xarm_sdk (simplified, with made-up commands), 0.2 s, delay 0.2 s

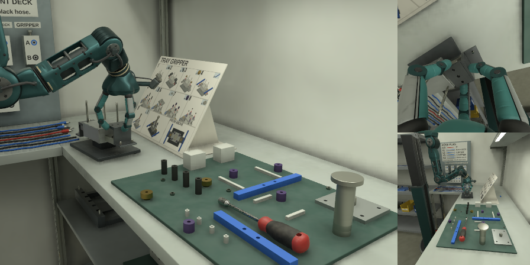R 394 -53 101, 0 9 -100, -93 -37 -4, 46, tips 0 -36 152, 17 10 151, -33 19 152. Base. Camera -260 -924 361, 72 64 -26, 66 -75 0
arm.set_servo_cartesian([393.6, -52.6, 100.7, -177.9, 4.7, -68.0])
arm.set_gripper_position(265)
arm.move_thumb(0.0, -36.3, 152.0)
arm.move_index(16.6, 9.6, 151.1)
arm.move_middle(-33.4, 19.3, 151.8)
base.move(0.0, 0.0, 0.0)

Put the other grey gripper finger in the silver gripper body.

arm.set_servo_cartesian([393.7, -53.1, 87.5, -177.6, 5.4, -67.5])
arm.set_gripper_position(180)
arm.move_thumb(0.0, -20.9, 147.3)
arm.move_index(7.4, 4.5, 147.2)
arm.move_middle(-15.4, 5.3, 144.8)
